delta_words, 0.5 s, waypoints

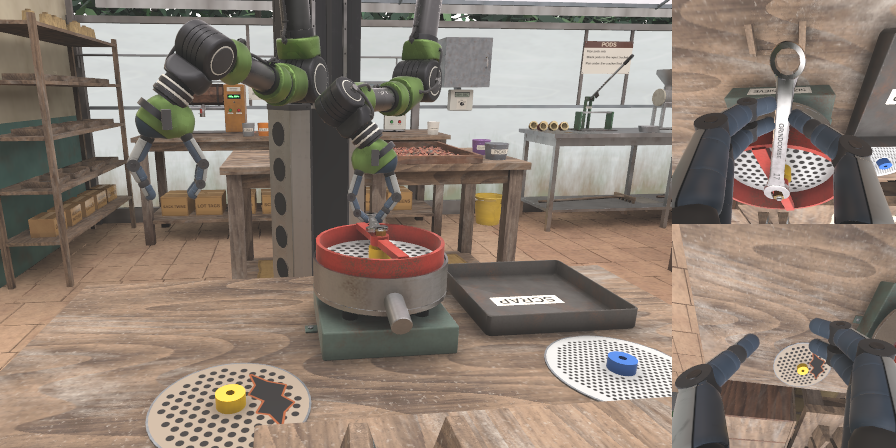R -276 156 815, 0 100 0, 94 0 35, 50, tips 0 -34 146, 12 33 147, -12 33 147. L 74 240 967, -1 99 -13, 100 1 -3, 11, tips 0 13 143, 12 -15 146, -12 -15 146. Base. Camera 1189, 0 26 97, 100 0 0

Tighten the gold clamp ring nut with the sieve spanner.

R right 0 tipaway 0 open 1t500500500i500500500m500500500 L right 2 up 2 away 3 cw 1 close 11t500478488i500519492m500521491 B500500500
